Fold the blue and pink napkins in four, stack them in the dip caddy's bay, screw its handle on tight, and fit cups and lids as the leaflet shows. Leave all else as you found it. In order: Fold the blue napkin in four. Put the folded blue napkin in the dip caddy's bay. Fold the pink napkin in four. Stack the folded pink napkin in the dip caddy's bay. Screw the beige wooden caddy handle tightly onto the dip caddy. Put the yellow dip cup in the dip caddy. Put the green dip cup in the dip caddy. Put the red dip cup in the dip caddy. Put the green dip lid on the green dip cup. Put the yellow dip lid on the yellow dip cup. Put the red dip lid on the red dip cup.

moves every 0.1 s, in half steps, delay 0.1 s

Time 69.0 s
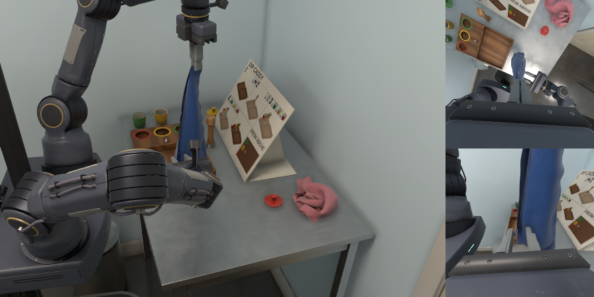C534 R471675496467527591594500535026e464609389 L483613509500600500561500421002e416578542

R506492475
R510490467500502500530 L496498501500496500500
R513488460 L498498502500488500500
R513488458498502500500 L498498500500480500500
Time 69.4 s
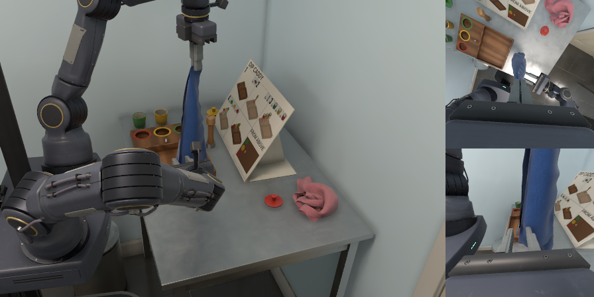C534 R472674491467526591594500534026e461608387 L483613509500600500562500422002e416578542

R516490456498504500500 L498500500500472500500
R516492456500506500500 L498500500500462500500
R515496460500508500500 L498498502500452498500
R512498467498510500500 L500498502500442498500
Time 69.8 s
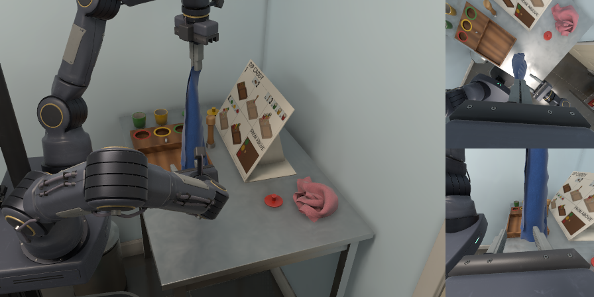C534 R476672482470527591595500531056e456605383 L483613509500600500576500435002e416578542

R508504477498512500500 L498498502500432500500
R505508485498514500500 L500498502500428500500
R504512490498516500500 L500498502500424500500
R503512494498516500500 L500498500500422500500
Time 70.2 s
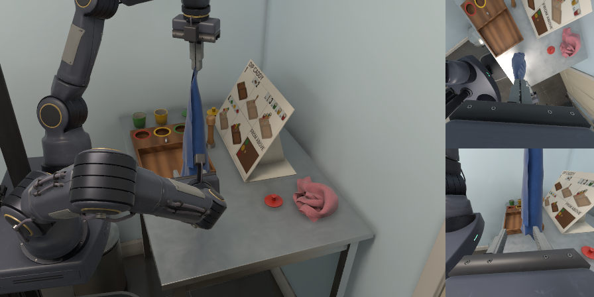C534 R478673477478528593597500523056e452603379 L484613509500600500597500475002e415577540

R501512496498516500500 L500498500500424500500
R503514494496516499500 L500500502500424500500
R501514494496516499500 L498500502500422500500
R501512496498514500500 L498498502500422498500
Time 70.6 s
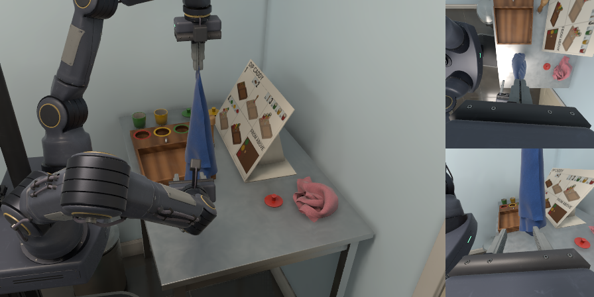C534 R479676476489530595599500512056e450603377 L484613509500600500596500529002e415577538

R501510496498512500500 L498498500500424498500
R501508496498510500500 L498500502500422500500
R500506498498508500500 L498500502500422500500
R500504500498506500500 L498498502498422500500
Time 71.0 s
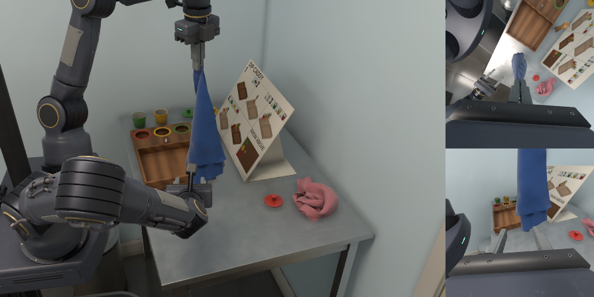C534 R480678474497531595600500503056e448604375 L484613509500600501566499575002e414576537

R498504500500504500500 L498498500498422498500
L498498502500424500500
R498500500500502500500 L496498501500424500500
L496498501500424500500
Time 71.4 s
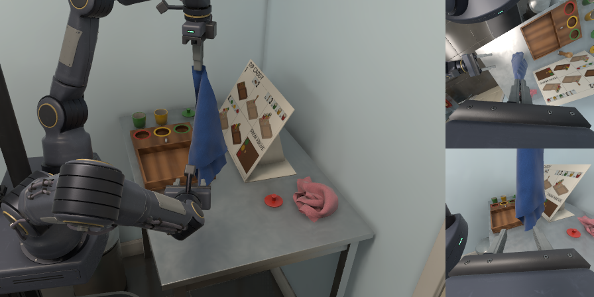C534 R480679474500532595600500500056e448605374 L484613509500600500517500599002e413575535

L496500501500422500500
L498500502500422500500
L498500502500422500500
L498498502500422498500
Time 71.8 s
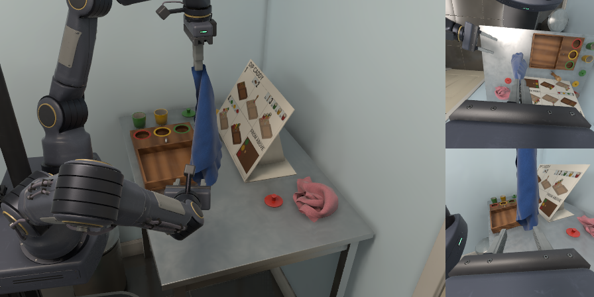C534 R480679474501532595600500499056e448604374 L484613509500600500464499593002e413575533

L498498502500422498500
L498498500500422498500
L498498500498422500500
L498498502498424500500
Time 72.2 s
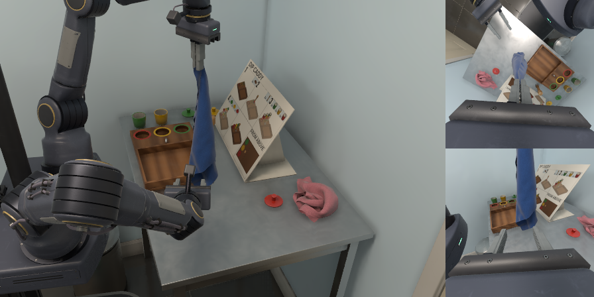C534 R480679474501532595600500499056e448604374 L484613509500600501420500560002e412574531

L498500502500424500500
L496500501500428500500
L496498501500436500500
L498498502500444498500
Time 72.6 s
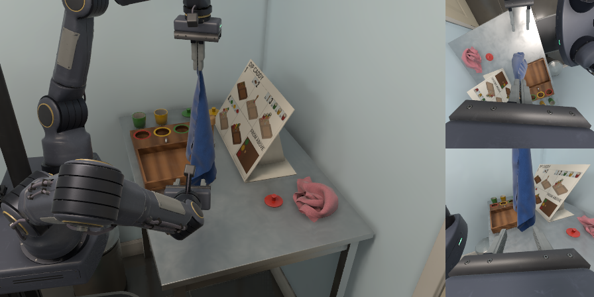C534 R480679474501532595600500499056e448604374 L484613509500600500401500512002e411574529

L498500500500454500500
L498500502500464500500
L498498502500474500500
L496498501500482498500
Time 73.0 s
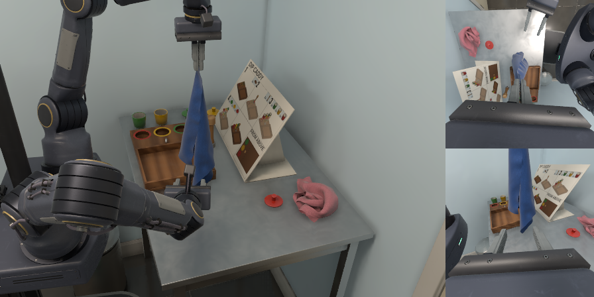C534 R480679474501532595600500499056e448604374 L484613509500600500402500478002e411574528

L496498501500490500500
hold
hold
hold
